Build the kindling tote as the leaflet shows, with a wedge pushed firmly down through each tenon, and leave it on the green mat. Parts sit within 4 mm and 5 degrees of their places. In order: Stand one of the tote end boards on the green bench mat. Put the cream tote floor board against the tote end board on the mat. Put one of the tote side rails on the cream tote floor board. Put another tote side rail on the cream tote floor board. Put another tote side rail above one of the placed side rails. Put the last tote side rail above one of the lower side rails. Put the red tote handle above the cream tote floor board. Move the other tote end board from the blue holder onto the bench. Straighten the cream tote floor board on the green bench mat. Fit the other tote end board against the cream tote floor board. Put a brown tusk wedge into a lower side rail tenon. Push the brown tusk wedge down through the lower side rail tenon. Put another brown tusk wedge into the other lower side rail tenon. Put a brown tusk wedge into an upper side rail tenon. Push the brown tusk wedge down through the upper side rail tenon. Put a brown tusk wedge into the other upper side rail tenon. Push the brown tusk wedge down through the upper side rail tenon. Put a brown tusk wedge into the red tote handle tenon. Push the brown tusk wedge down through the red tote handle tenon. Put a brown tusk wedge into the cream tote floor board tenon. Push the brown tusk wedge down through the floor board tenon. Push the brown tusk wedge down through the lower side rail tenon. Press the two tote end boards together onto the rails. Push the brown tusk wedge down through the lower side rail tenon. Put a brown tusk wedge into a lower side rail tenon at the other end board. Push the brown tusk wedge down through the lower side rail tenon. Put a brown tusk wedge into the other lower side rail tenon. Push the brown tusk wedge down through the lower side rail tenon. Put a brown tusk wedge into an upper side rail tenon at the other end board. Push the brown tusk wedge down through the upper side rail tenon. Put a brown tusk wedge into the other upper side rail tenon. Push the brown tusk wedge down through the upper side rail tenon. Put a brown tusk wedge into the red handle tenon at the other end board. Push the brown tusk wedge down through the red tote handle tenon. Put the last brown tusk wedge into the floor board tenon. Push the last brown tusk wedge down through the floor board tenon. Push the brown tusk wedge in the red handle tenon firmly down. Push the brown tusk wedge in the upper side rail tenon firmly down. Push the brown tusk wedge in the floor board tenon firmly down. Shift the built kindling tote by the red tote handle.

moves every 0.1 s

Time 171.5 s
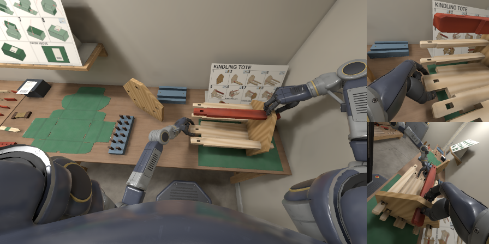C561 R593618328488599500401488510012t516533624i526560626m507560626r490542556l478542551e618588256 L512666331568574497497499400028t515483624i517425626m506455562r490457556l478459551e451630231 E504560

R499498496
R499500497 L499500498
R499501498
R499503498 L499500499
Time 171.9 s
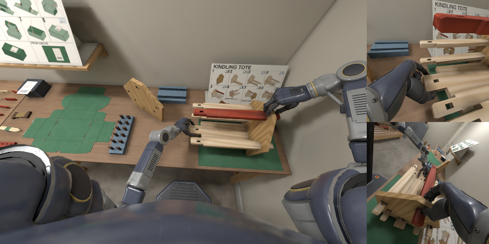C561 R593619328488599501401488510012t516533624i526560625m507560626r490542556l478542551e618589256 L512667331568574498497499400028t515483624i517425626m506455562r490457556l478459551e451630232 E504560

R500505498e500501499
R500505498e500501499 L499499499
R500506498e500501499 L499499499
Re499502500
hold
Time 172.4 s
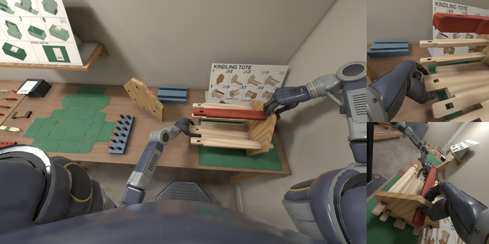C561 R593619328488599501401488510012t516533624i526560625m507560625r490542556l478542551e618588256 L513667332568574498497499400028t515483624i517425626m506455562r490457556l478459551e452630233 E504560

hold
R501506498499500500500 L499499501
R502506498 L499500503500502500500
R504507498499500501500 L500501505500503499500
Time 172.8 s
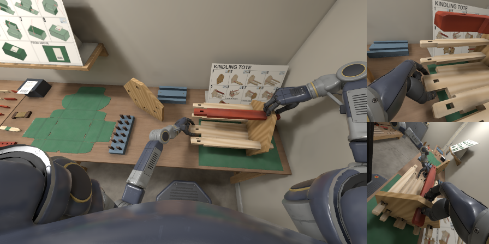C561 R594619328488599501401487510012t516533624i526560625m507560625r490542556l478542551e618589256 L513667333568573497496499400028t515483624i517425626m506455562r490457556l478459551e451630234 E504560

R505507498 L501503507500503499500
R505508498500500501500 L501503506500503499500
R505508498500500502500 L501503504500502498500
R505509498 L502503502
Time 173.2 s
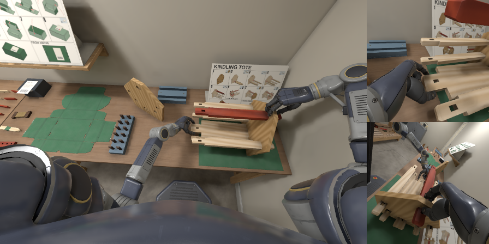C561 R596619328484599502402484510012t516534624i526560625m507561625r490542556l478542551e619589256 L514669335570572495493499400028t515483624i517425626m506455562r490457556l478459551e448631239 E504560

R504509498 L503503500500501499500
R503509498499500500500 L502504499
L501504499500501498500
L500503500
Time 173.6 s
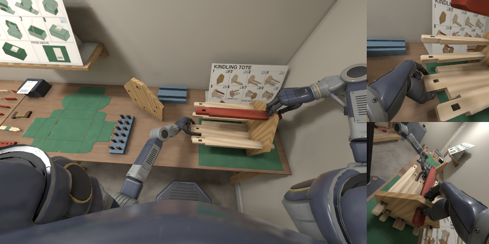C561 R596619328484599502402484510012t516534624i526560625m507561625r490542556l478542551e619589256 L514671335571570494493499400028t515483624i517425626m506455562r490457556l478459551e448631239 E504560

L500503500
hold
hold
hold
L501498499
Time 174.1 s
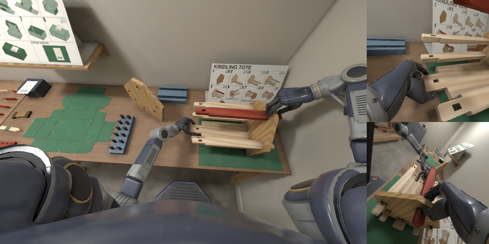C561 R596619328484599502402484510012t516534624i526560625m507561625r490542556l478542551e619589256 L514672335571570494493499400028t515483624i517425626m506455562r490457556l478459551e448631240 E504560

hold
L503498499
L504497499
L503498499501500500500
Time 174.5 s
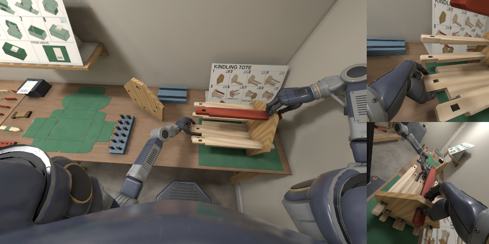C561 R596619328484599502402484510012t516534624i526560625m507561625r490542556l478542551e619589256 L515671335571570494493499400028t514483624i517425626m506455562r490457556l478459551e448631240 E504560

hold
L502500499
L502501499
hold
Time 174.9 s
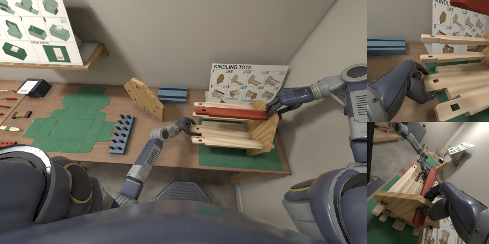C561 R596619328484599502402484510012t516534624i526560625m507561625r490542556l478542551e619589256 L515671335571570495494499400028t514483624i517425626m506455562r490457556l478459551e448631239 E504560

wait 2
L502500499500500500500t502483497i501518496
Lt500501500i500501500
Lt500501500i500499500
Lt500502500i501497500
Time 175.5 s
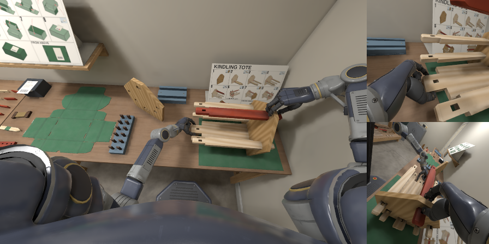C561 R596619328484599502402484510012t516534624i526560625m507561625r490542556l478542551e619589256 L515671335571570495494499400031t514486624i516424626m506455562r490457556l478459551e448631239 E504560

Lt501503500i501497500
Lt501507500i500493500m500501503r500501502l500501502
Lt501505500i499494500m500501506r500503503l501503503
Lt500502500i498497500m500500507r500501505l501502505
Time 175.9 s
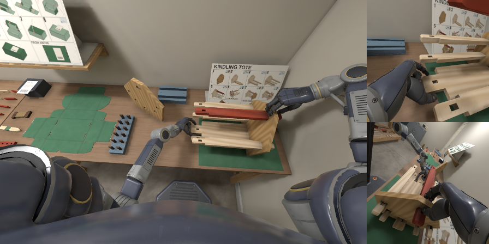C561 R596619328484599502402484510012t516534624i526561626m507561625r490542556l478542551e619589256 L515671335571570495494499400039t515491624i516417626m506456565r490458558l478460553e448631239 E504560

Lt500499500m500500506r500501503
Lm500500505r500499504
L499500500m500501504r500499503l500500502
L496499500r500499503
